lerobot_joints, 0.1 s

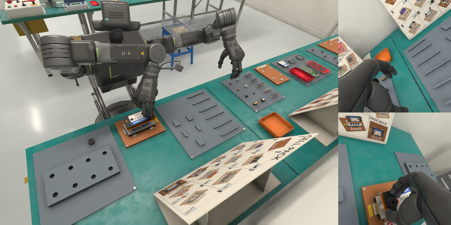R joints 152 7 -103 97 101 -102 127, 505 -8 85, -1 0 -100, 70 -71 -1, 31, tips 15 23 124, 23 70 125, 7 70 125, -10 41 63, -22 40 57. L joints 137 76 -74 107 89 -95 31, 503 389 148, 0 -1 -100, -100 -1 0, 74, tips 15 -2 124, 24 -91 126, 7 -91 125, -10 -40 66, -21 -39 59. Torso joints 73. Base. Camera 960 -217 639, -55 37 -75, 50 86 5
{"right_j1.pos": 152.0, "right_j2.pos": 6.6, "right_j3.pos": -103.4, "right_j4.pos": 97.5, "right_j5.pos": 100.9, "right_j6.pos": -102.0, "right_j7.pos": 127.0, "right_grip.pos": 33, "right_thumb_x.pos": 14.8, "right_thumb_y.pos": 23.4, "right_thumb_z.pos": 124.3, "right_index_x.pos": 23.2, "right_index_y.pos": 70.0, "right_index_z.pos": 125.3, "right_middle_x.pos": 6.6, "right_middle_y.pos": 69.7, "right_middle_z.pos": 124.9, "right_ring_x.pos": -9.8, "right_ring_y.pos": 40.8, "right_ring_z.pos": 63.4, "right_little_x.pos": -21.9, "right_little_y.pos": 39.9, "right_little_z.pos": 56.7, "left_j1.pos": 136.5, "left_j2.pos": 76.4, "left_j3.pos": -74.1, "left_j4.pos": 107.2, "left_j5.pos": 88.7, "left_j6.pos": -95.0, "left_j7.pos": 30.8, "left_grip.pos": 77, "left_thumb_x.pos": 14.8, "left_thumb_y.pos": -2.2, "left_thumb_z.pos": 124.2, "left_index_x.pos": 23.8, "left_index_y.pos": -90.7, "left_index_z.pos": 125.5, "left_middle_x.pos": 6.5, "left_middle_y.pos": -90.9, "left_middle_z.pos": 125.2, "left_ring_x.pos": -9.9, "left_ring_y.pos": -40.1, "left_ring_z.pos": 65.9, "left_little_x.pos": -21.5, "left_little_y.pos": -38.7, "left_little_z.pos": 59.5, "t1.pos": 72.5, "forward.pos": 0.0, "left.pos": 0.0, "turn_left.pos": 0.0}

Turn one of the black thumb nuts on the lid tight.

{"right_j1.pos": 149.8, "right_j2.pos": 15.7, "right_j3.pos": -98.9, "right_j4.pos": 107.8, "right_j5.pos": 90.8, "right_j6.pos": -91.7, "right_j7.pos": 106.1, "right_grip.pos": 33, "right_thumb_x.pos": 14.5, "right_thumb_y.pos": 23.4, "right_thumb_z.pos": 124.2, "right_index_x.pos": 23.2, "right_index_y.pos": 70.1, "right_index_z.pos": 125.3, "right_middle_x.pos": 6.6, "right_middle_y.pos": 70.1, "right_middle_z.pos": 124.9, "right_ring_x.pos": -9.8, "right_ring_y.pos": 40.5, "right_ring_z.pos": 65.0, "right_little_x.pos": -20.9, "right_little_y.pos": 39.6, "right_little_z.pos": 58.4, "left_j1.pos": 136.5, "left_j2.pos": 76.4, "left_j3.pos": -74.1, "left_j4.pos": 107.2, "left_j5.pos": 88.6, "left_j6.pos": -95.0, "left_j7.pos": 30.8, "left_grip.pos": 77, "left_thumb_x.pos": 14.9, "left_thumb_y.pos": -2.3, "left_thumb_z.pos": 124.2, "left_index_x.pos": 23.8, "left_index_y.pos": -90.9, "left_index_z.pos": 125.5, "left_middle_x.pos": 6.4, "left_middle_y.pos": -90.4, "left_middle_z.pos": 125.2, "left_ring_x.pos": -9.9, "left_ring_y.pos": -40.2, "left_ring_z.pos": 65.9, "left_little_x.pos": -21.2, "left_little_y.pos": -38.6, "left_little_z.pos": 59.5, "t1.pos": 72.4, "forward.pos": 0.1, "left.pos": -0.1, "turn_left.pos": 0.0}
